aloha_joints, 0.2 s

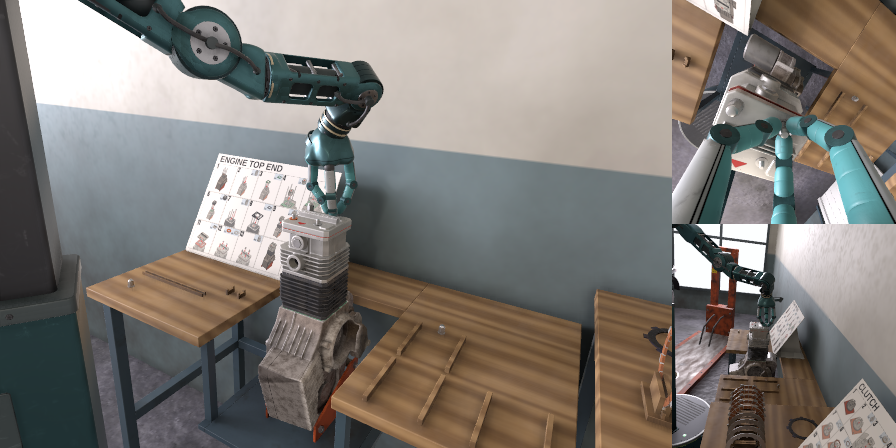R joints 90 52 35 35 -101 61, 147 -544 245, 0 -12 -99, -86 -50 5, 7, tips 0 -12 152, 10 6 153, -10 6 151. Torso joints 831. Base. Camera -575 -157 485, 83 -46 -32, -47 -88 4
[1.563, 0.914, 0.616, 0.608, -1.767, 1.059, 0.05, 0.000, -0.012, 0.152, 0.010, 0.006, 0.153, -0.010, 0.006, 0.151, 0.831, 0.000, 0.000, 0.000]

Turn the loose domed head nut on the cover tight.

[1.580, 0.816, 0.808, 0.699, -1.598, 1.563, 0.00, 0.000, -0.003, 0.147, -0.003, -0.002, 0.144, 0.002, -0.003, 0.144, 0.831, 0.000, 0.000, 0.000]
